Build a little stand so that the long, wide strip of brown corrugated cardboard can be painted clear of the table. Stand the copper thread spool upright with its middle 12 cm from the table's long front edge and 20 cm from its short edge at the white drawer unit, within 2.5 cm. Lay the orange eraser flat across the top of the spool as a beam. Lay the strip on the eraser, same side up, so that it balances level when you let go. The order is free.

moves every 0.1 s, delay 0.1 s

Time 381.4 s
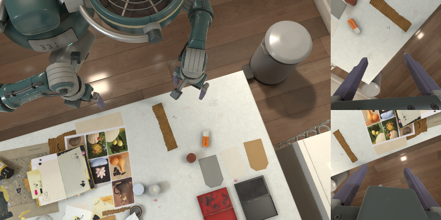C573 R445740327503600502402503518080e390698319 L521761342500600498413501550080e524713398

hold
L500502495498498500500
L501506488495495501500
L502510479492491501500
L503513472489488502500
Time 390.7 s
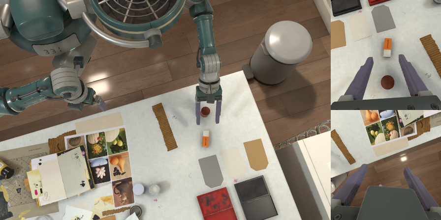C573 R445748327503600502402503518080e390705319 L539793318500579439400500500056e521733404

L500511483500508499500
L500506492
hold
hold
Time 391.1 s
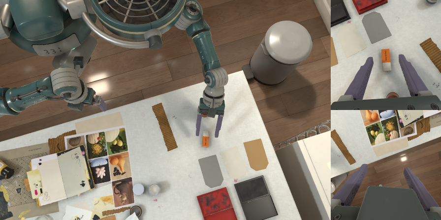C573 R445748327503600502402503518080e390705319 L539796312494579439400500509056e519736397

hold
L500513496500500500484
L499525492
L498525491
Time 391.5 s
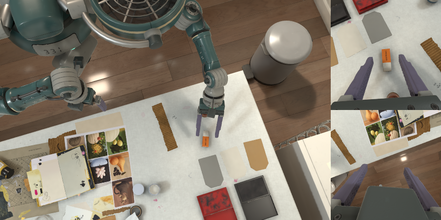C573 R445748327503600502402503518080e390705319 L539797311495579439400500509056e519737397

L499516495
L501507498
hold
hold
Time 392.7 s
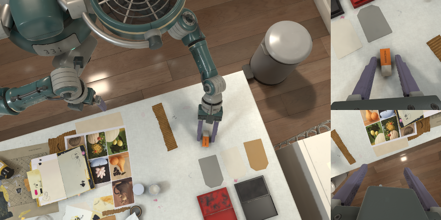C573 R445748327503600502402503518080e390705319 L538805309495579439400500509032e516741392

hold
hold
hold
L500494500500499500500
L501484500500498500492
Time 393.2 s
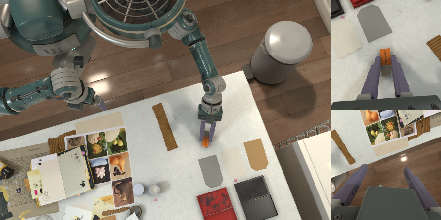C573 R445748327503600502402503518080e390705319 L538805309495579439400500509021e516741392

L502472506500495500500
L502462515500490500500
L501466526500485500500
L500478533500482501500
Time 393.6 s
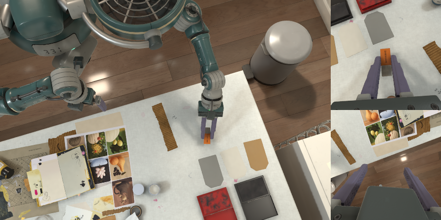C573 R445748327503600502402503518080e390705319 L539793312501579439400501499021e521732403

L499491537500481501500
L499499539500481501500
L499504535500482501500
L499507528500485501500
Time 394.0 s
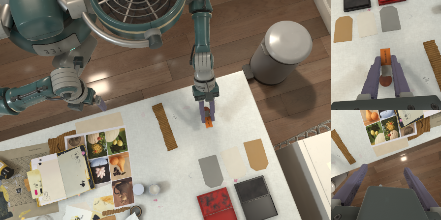C573 R445748327503600502402503518080e390705319 L539789327517579441403501474021e524719414

L499510518500489501500
L500512510
L500511504500497500500
hold
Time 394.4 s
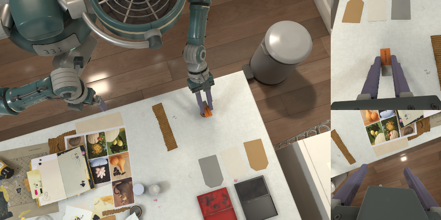C573 R445748327503600502402503518080e390705319 L539793334523579443407500462021e524717416

hold
hold
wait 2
L501501500
L501503500
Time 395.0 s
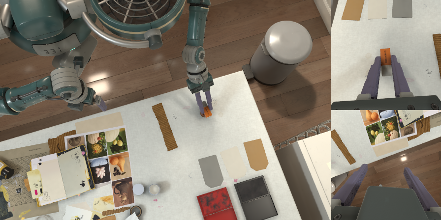C573 R445748327503600502402503518080e390705319 L539794334524579444408500461021e524718416

L500504500
L500504500
L500503500
L500503500
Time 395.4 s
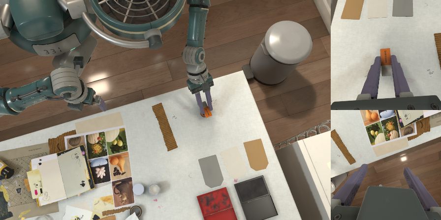C573 R445748327503600502402503518080e390705319 L539796334524579444408500461021e524720415

hold
hold
hold
L500500500500500500537
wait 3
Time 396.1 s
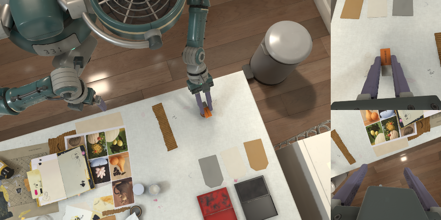C573 R445748327503600502402503518080e390705319 L539796334524579444408500461021e524720415

hold
hold
hold
hold
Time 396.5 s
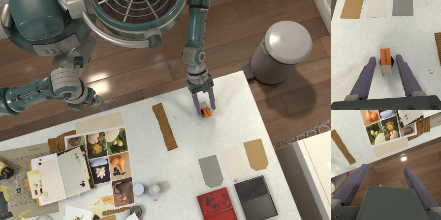C573 R445748327503600502402503518080e390705319 L539796334524579444408500461049e524720415

hold
hold
L499495500
L498486500
L490479497
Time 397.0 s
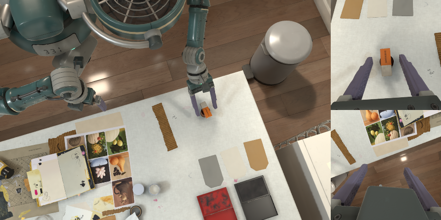C573 R445748327503600502402503518080e390705319 L539795334524579444408500461058e524718416

L477477492502501501500
L464484487503502502500
L456495484503503502500
L454507484503503501500
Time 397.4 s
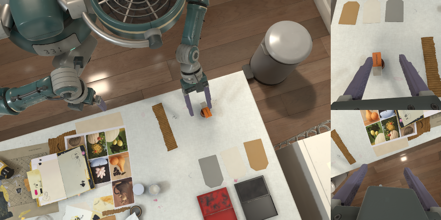C573 R445748327503600502402503518080e390705319 L531788331523580445407500462058e524718415

L455515484502502501500e492541481
L458521485502502501500
L460525485502502501500
L465525488502502501500
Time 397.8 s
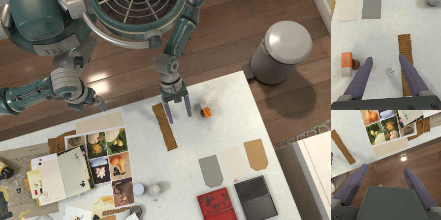C573 R445748327503600502402502518080e390705319 L513793325520582447406500465058e521733408

L472521491
L483514495
hold
L499502499501500500500
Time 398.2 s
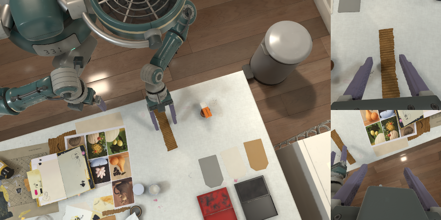C573 R445748327503600502402502518080e390705319 L502801321518584448406500467058e515745402

hold
L500500500
L500500501500500500492
L500502500
